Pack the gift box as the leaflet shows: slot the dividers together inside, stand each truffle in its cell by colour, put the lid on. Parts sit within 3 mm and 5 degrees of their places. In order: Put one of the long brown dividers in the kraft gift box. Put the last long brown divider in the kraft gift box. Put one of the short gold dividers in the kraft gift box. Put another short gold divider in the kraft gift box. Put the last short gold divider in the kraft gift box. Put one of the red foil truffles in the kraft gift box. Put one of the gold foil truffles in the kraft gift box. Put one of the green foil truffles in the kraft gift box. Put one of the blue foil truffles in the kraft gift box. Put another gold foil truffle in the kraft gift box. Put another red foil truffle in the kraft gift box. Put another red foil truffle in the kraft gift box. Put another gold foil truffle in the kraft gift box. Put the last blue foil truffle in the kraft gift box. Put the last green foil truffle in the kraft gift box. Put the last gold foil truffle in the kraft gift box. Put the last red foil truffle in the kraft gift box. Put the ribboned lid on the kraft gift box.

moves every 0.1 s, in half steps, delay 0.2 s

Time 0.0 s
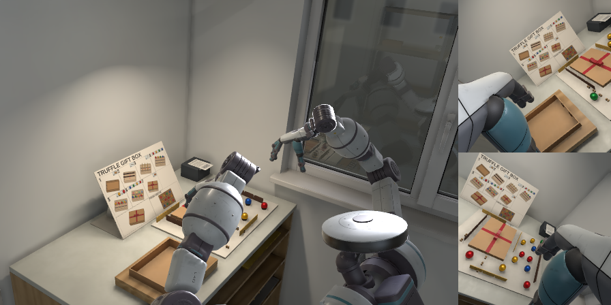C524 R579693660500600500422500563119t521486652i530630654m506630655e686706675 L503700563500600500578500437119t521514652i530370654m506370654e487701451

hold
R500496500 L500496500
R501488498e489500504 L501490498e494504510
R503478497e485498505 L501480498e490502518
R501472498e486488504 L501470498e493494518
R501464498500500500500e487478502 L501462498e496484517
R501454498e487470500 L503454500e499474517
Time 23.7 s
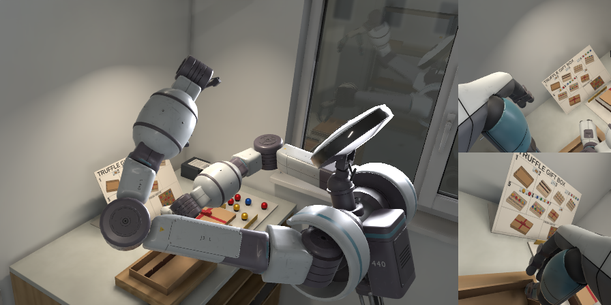C524 R465751605498599516466484593012t522542653i533574655m509574654e556677649 L467635572500600500577500436119t521514652i530370654m506370654e454653473

R508504558507540499500e485464484
R510506556507540499500e481462480
R507504556507540499500e482460478
R506504555506540501500e482468478
R507506553506538501500e482478478
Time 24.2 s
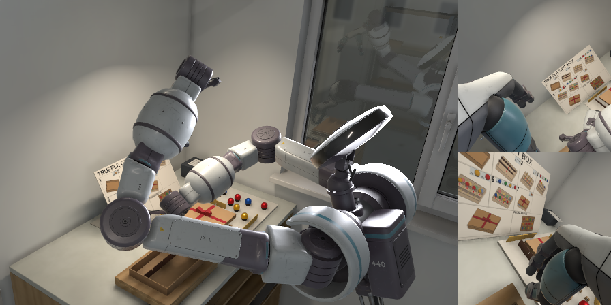C524 R468752621504598521501479598012t522542653i533574655m509574654e553668646 L467635572500600500577500436119t521514652i530370654m506370654e454653473

R509504555507538499500e487494485
R507504556507540499500e490506488
R509516562506536501500e487502487
R511522576506530501500e497500497
R511522574506520501500
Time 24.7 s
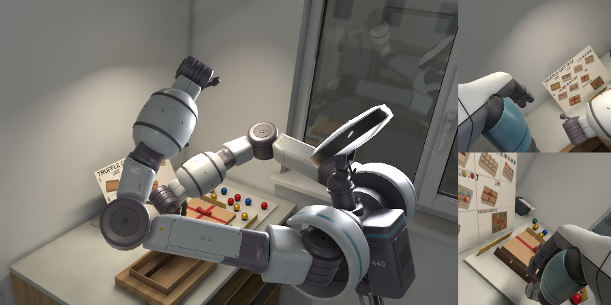C524 R471754636511597523535474590012t522542653i533574655m509574654e549664641 L467635572500600500577500436119t521514652i530370654m506370654e454653473

R510522556503510500500
R507516533
R504506515500500500500
R501500502
hold
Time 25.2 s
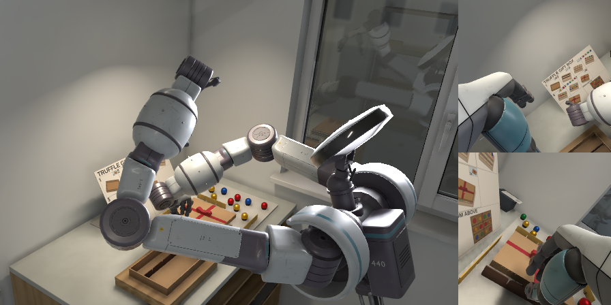C524 R473759652515596524549472582012t522542653i533574655m509574654e550666643 L467635572500600500577500436119t521514652i530370654m506370654e454653473

hold
hold
R500514500
R500528500500500503500
R500536500
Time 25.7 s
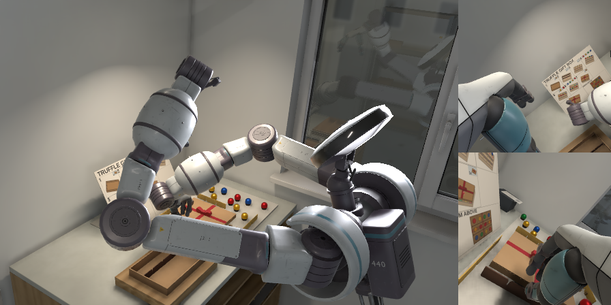C524 R474759652515596524549472583012t522542653i533574655m509574654e550666643 L467635572500600500577500436119t521514652i530370654m506370654e454653473

R498532501
R499528498
R502524499
R500514500
hold
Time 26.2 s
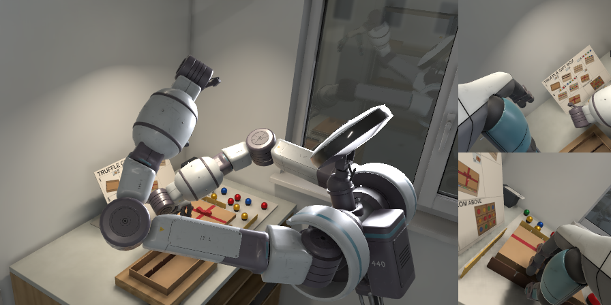C524 R473767652514596524549472583012t522542653i533574655m509574654e549671642 L467635572500600500577500436119t521514652i530370654m506370654e454653473

hold
hold
Rt500503500i500496500m500497500
Rt500505500i500494500m500495500
Ri500494500m500495500
Rt500504500i500493499m500495500
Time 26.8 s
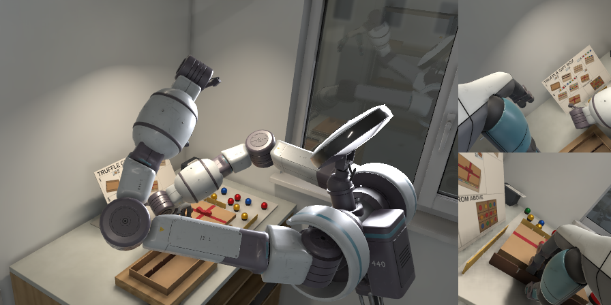C524 R473768652514596524549472583009t522543653i533572655m509573654e549672642 L467635572500600500577500436119t521514652i530370654m506370654e454653473

Rt500504500m500495500
Rt500502500i500498500m500495500
Rt500504498i500498499m500499499
Rt501509497i499496499m499498498
Rt501512496i499495498m499497497
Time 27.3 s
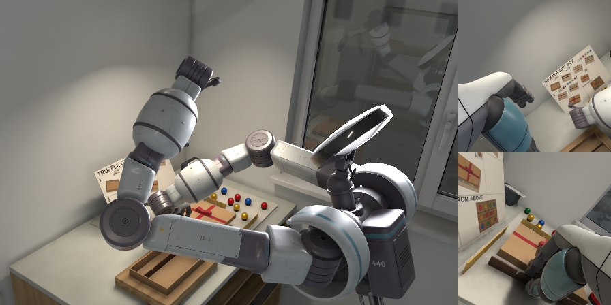C524 R473768652514596524549472583000t522547654i534566655m509567655e549672642 L467634572500600500577500436119t521514652i530370654m506370654e454653473

hold
Ri498494498m500495498
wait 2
R500478500
R502454499500498500500
R500428490500492500500
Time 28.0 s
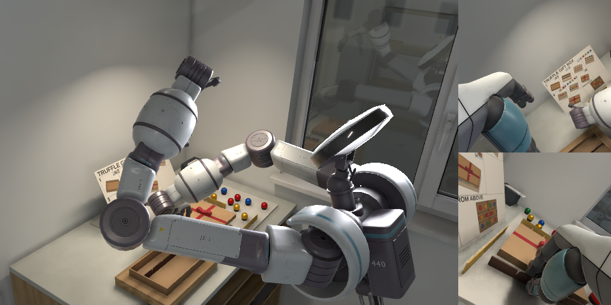C524 R473768652514596524549472583000t522548653i533565655m509567654e549672642 L467635572500600500577500436119t521514652i530370654m506370654e454653473

R501426476499484498500
R500442459496474498500
R501468448495468497500
R502488442495464497500
R500492443494462499500
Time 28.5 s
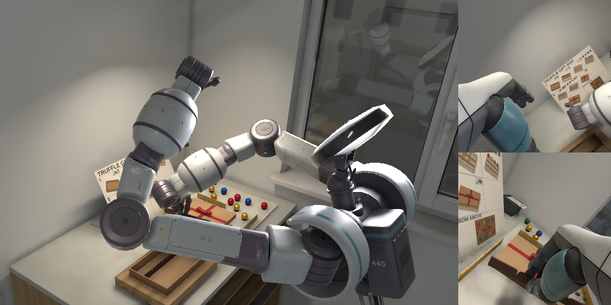C524 R473753647511596525539473588000t522548653i533565655m509567654e552660644 L467634572500600500577500436119t521514652i530370654m506370654e454652473

R502496442494462499500
R503494443494462499500
R503496443494462499500
R502496442494462499500
R502494442493462498500
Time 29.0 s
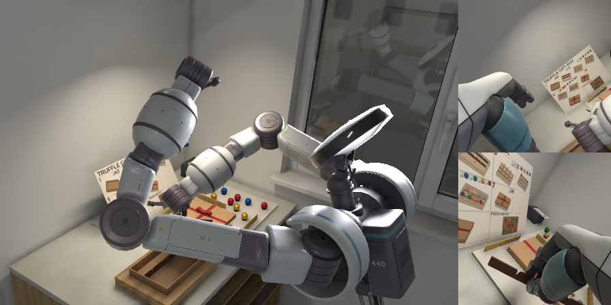C524 R473751632505597523507476597000t522548653i533565655m509567654e555653646 L467635572500600500577500436119t521514652i530370654m506370654e454653473

R502494442493460498500
R501496445494460499500
R501496445494462499500
R500494443494462499500e514512517
R502494442493462498500e518520522
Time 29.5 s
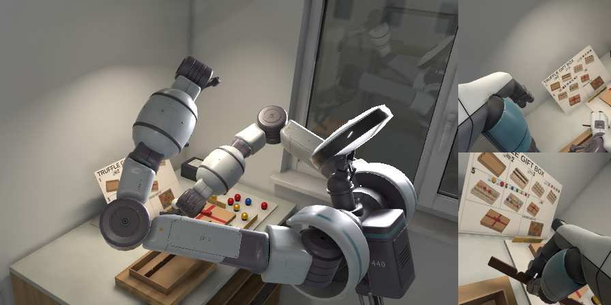C524 R473750617498598520472481594000t522548653i533565655m509567654e557648647 L467635572500600500577500436119t521514652i530370654m506370654e454653473

R503498443493462498500e517510517
R498492447494462499500 Le501496502
R503500443494462499500
R502498442494462499500
R499492444494462499500
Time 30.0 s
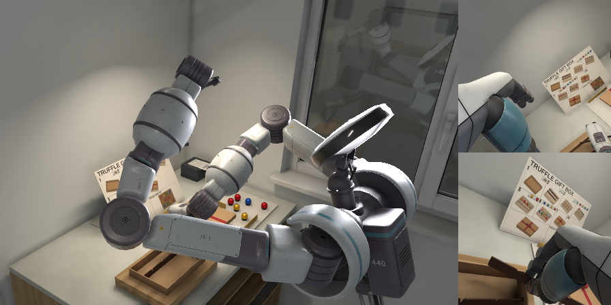C524 R473748602494599514442485580000t521548653i533565655m509567654e560649650 L467634572500600500577500436119t521514652i530370654m506370654e454652473

R500494443493462498500
R500496443492462499500
R499498439492462499500
R499506429494468499500
R500514420494474499500e473504476
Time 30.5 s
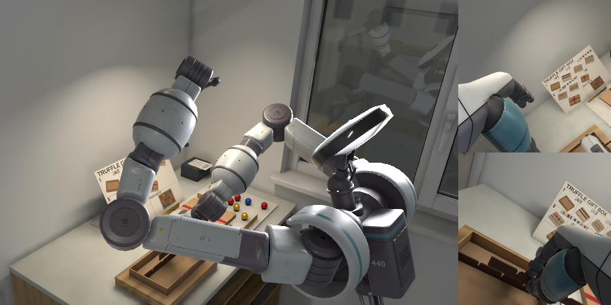C524 R473747586492599507418489556000t521548653i533565655m509567654e562647651 L467635572500600500577500436119t521514652i530370654m506370654e454653473

R501518432497484500500e471512477
R499514454e474512477
R499508477
hold
hold
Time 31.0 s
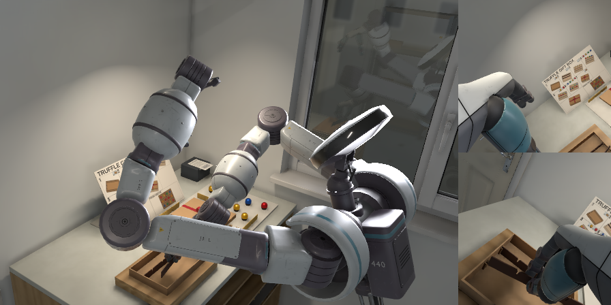C524 R473750569491600503408491539000t521548653i533565655m509567654e556649646 L467635572500600500577500437119t521514652i530370654m506370654e454653473

hold
R497510500497500500500
R494518499
R496522498
R497518500500502500500
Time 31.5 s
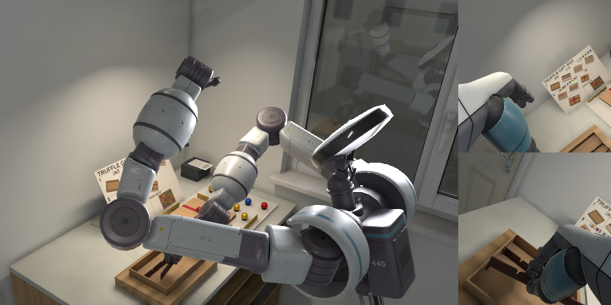C524 R473751568491600502408491539000t521548653i533565655m509567654e556650646 L467634572500600500577500436119t521514652i530370654m506370654e454653473

R498512501500512500500
R497504503500522500500
R496500501500526500500
R496502501500524500500
R497502500
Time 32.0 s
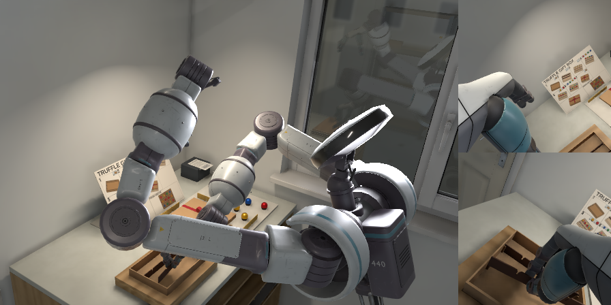C524 R472755568492600502412492546000t521548653i533565655m509567654e553654644 L467634572500600500577500436119t521514652i530370654m506370654e454653473

R500500500503506500500
R500498500
hold
hold
R500502500
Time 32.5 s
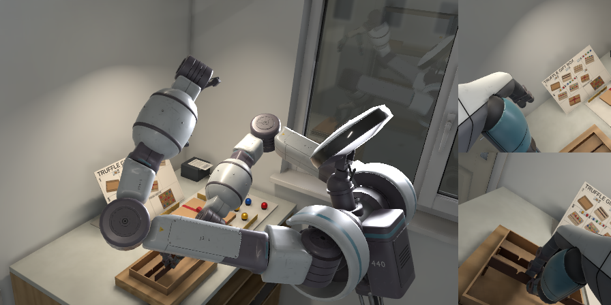C524 R471755568492600504418491556000t521548653i533565655m509567654e550655641 L467635572500600500577500436119t521514652i530370654m506370654e454653473

R499506498
R499512498
R500518500
R500524500
R500528500
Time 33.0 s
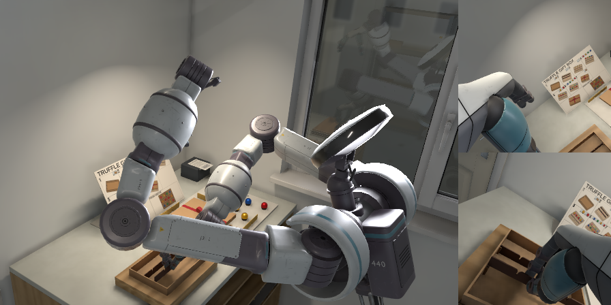C524 R471757568492600504418491556000t521548653i533565655m509567654e550656641 L467635572500600500577500436119t521514652i530370654m506370654e454653473

R500528500
R500524500
R502514499
hold
hold
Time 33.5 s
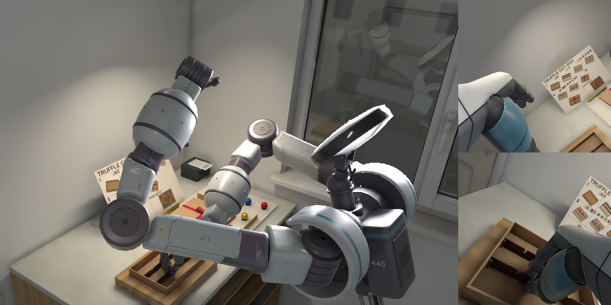C524 R471763568492600504418491556000t521548653i533565655m509567654e549660641 L467635572500600500577500436119t521514652i530370654m506370654e454653473

hold
Rt501508497i500496498m499496498
R500502500t500503499i500499499m500499499
Rt500499500i500501500m500501500
R500500500
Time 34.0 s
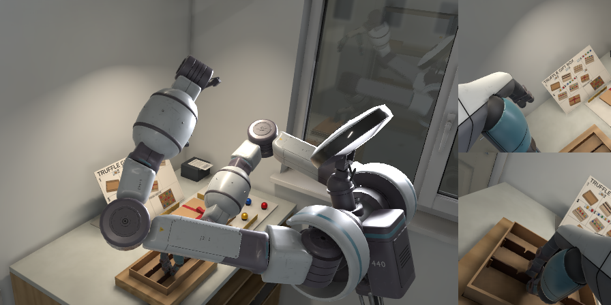C524 R471763568492600504418491556000t521548653i534565655m509567654e549661640 L467635572500600500577500436119t521514652i530370654m506370654e454653473

Rt500499500i499501500m500501500
Rt500499500m500501500
Rt500497500i500503500m500503500
Rt500492500i500508500m500507500
Rt500493500i501508500
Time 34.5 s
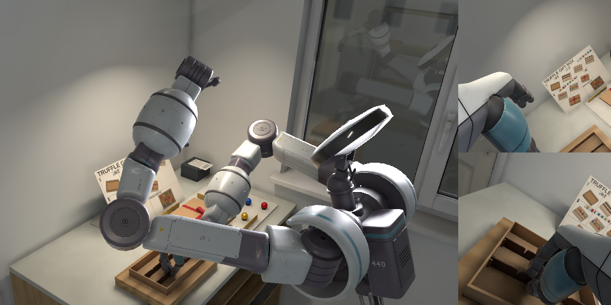C524 R471763568492600504418491556002t521546653i533567655m509569654e549661640 L467635572500600500577500436119t521514652i530370654m506370654e454653473

Rt500497500
hold
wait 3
R500498500
hold
R500498500
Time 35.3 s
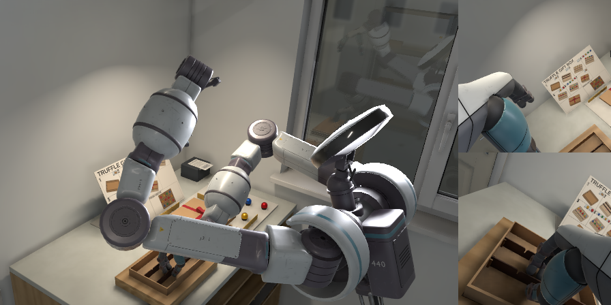C524 R471763568492600504418491556015t521540653i534576655m509576654e549661640 L467635572500600500577500436119t521514652i530370654m506370654e454653473

R500498500
R500492500
R501478502
R504460505
R514442520
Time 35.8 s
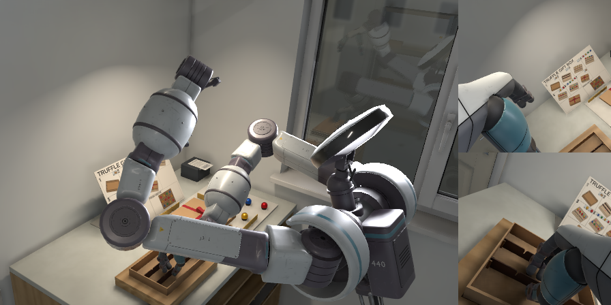C524 R471762568492600504418491556015t521540653i534576655m509576654e549660641 L467635572500600500577500436119t521514652i530370654m506370654e454653473

R529436538499498496500
R549454563498498494500e568454558
R564482582498498494500e584470571
R570502592495498494500e595488575
R570504595495498494500e601484570
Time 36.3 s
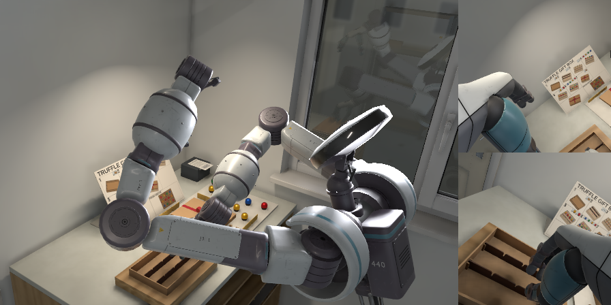C524 R479749577494600503417493555015t521540653i534576655m509576654e558650648 L467635572500600500577500436119t521514652i530370654m506370654e454653473

R572510594496498493500e604494567
R572508591496498493500e605498559
R571508590496498493500e610498555
R570504592496498493500e613494547
R570506592496498493500e617496542
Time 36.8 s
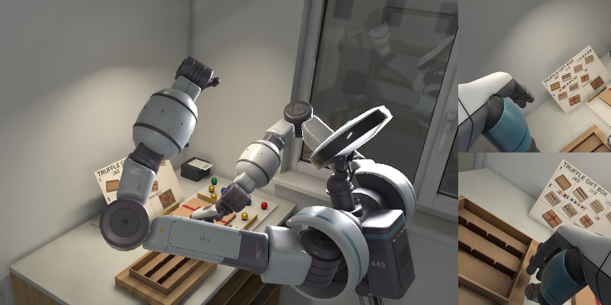C524 R498751601499600500416499554015t521540653i534576655m509576654e585648666 L467635572500600500577500436119t521514652i530370654m506370654e454653474

R573508593496498493500e619496535
R570506592496498493500e625504533
R572508591496498493500e635536532
R570508592496498493500e637542525
R569504594498498494500e638548517
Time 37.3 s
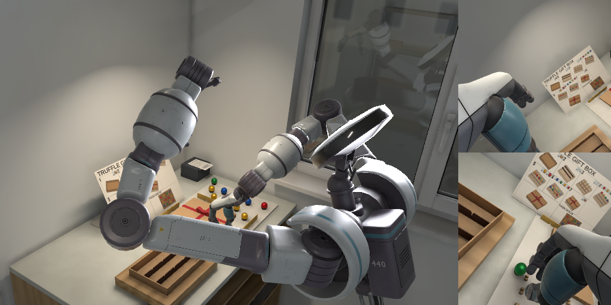C524 R517753625505600496415506552015t521540653i534576655m509576654e616647677 L467635572500600500577500436119t521514652i530370654m506370654e454653473

R570508592498498494500
R574516587498500494500
R564510585497500497500e612538491
R560520577e596540488
R546520560499500498500e568530488
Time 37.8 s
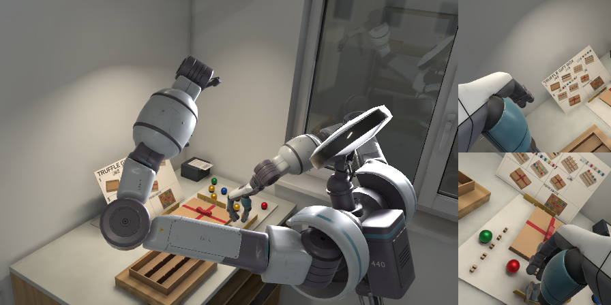C524 R536755648510599494414511550015t521540653i534576655m509576654e651658681 L467634572500600500577500436119t521514652i530370654m506370654e454653474

R530514540e542514491
R514508520
R504504505502500499500
hold
R499500498
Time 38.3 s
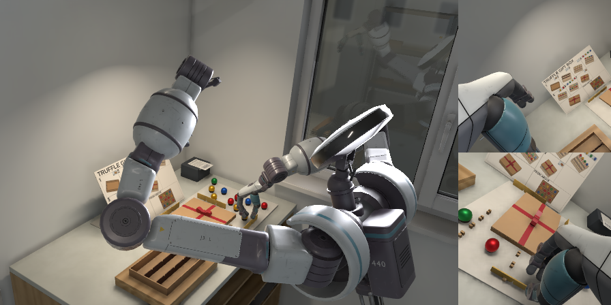C524 R545759660511599493414513550015t521540653i534576655m509576654e668664678 L467635572500600500577500436119t521514652i530370654m506370654e454653473

R500502500
R501514502
R503526500499500498500
R502534499
R500534500
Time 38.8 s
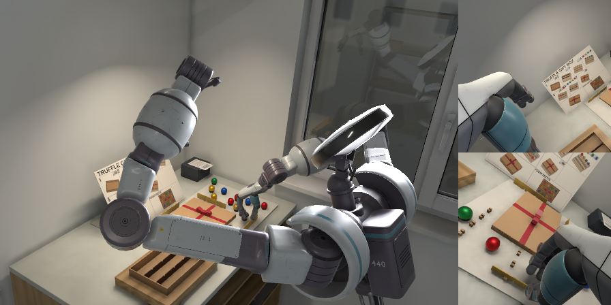C524 R545761660512599494414513550015t521540653i534576655m509576654e667665678 L467634572500600500577500436119t521514652i530370654m506370654e454653473

R500532500
R502526499
hold
R500504500
hold
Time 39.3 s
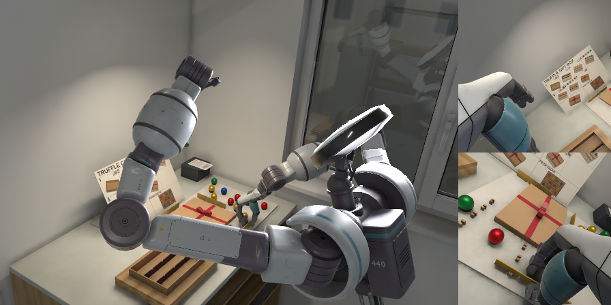C524 R545768659512599493414514550015t521540653i534576655m509576654e665668679 L467635572500600500577500436119t521514652i530370654m506370654e454653473

hold
Rt500501500i500498500m500499500
Rt500505500i500495500m500495500
Ri500495500
Rt500504500i500494500m500495500
Rt500504500i500494500m500495500
Rt500504500i500494500m500495500
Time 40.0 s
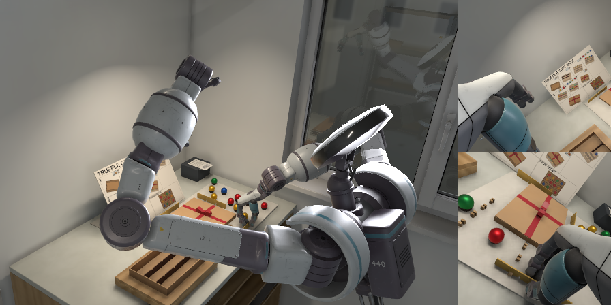C524 R545768659512599493414514550006t521545653i534571655m509571654e665668679 L467635572500600500577500436119t521514652i530370654m506370654e454653473

Rt500504500m500495500
Rt500501499m499499499
Rt501506497i499497498m499498498
Rt501511496i498495497m499497497
Rt501512496i498495497m500496498
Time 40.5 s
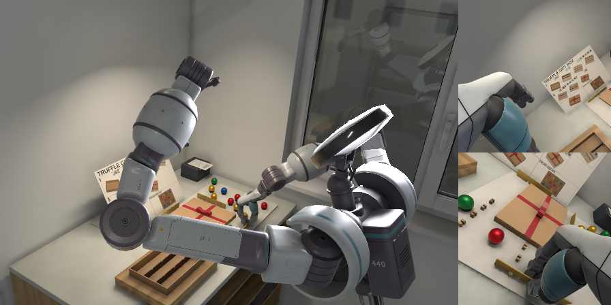C524 R545768659512599493414514550000t521546653i534566655m509567654e665668679 L467635572500600500577500436119t521514652i530370654m506370654e454653473

Rt501510497i499494498
hold
hold
R500478500
R499456498500502500500
R490432488500508500500e496472498
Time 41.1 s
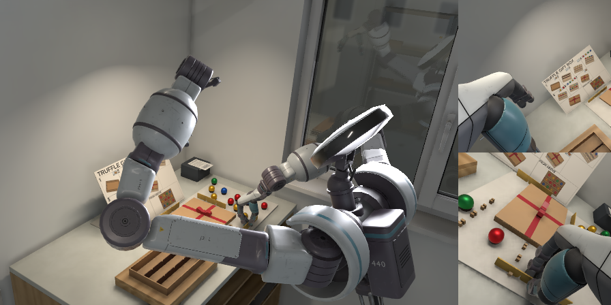C524 R545768659512599493415514550000t521548652i534566655m509566654e665668679 L467635572500600500577500436119t521514652i530370654m506370654e454653473

R479426474500516500500e480466504
R462442456503526500500e444470510
R450474442503534497500e403482514
R440488436504536499500e379480513
R440498433503538500500e366484506
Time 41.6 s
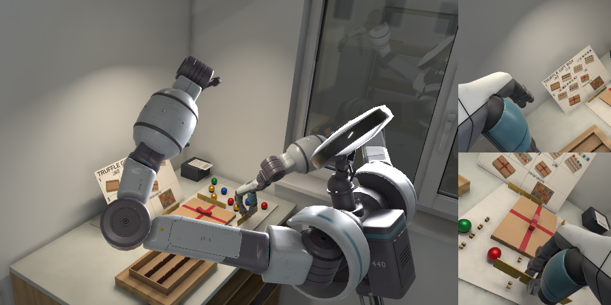C524 R542754654510599492421513559000t521548652i534566655m509567654e661662679 L468635572500600500577500436119t521514652i530370654m506370654e454653474

R443496433503538500500
R443494433504538499500
R443496433504538499500
R443496433503538500500e360494474
R443496433502538499500
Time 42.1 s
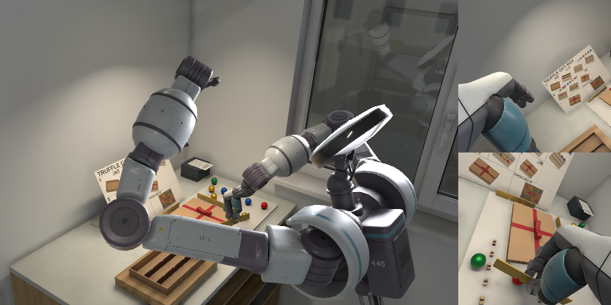C524 R526752638508599492445511583000t521548652i534566655m509567654e628659681 L467634572500600500577500436119t521514652i530370654m506370654e454653473

R443496433503538497500
R443498433504538499500
R443494436504538499500
R444496435503538500500
R444496435503538500500e388488436
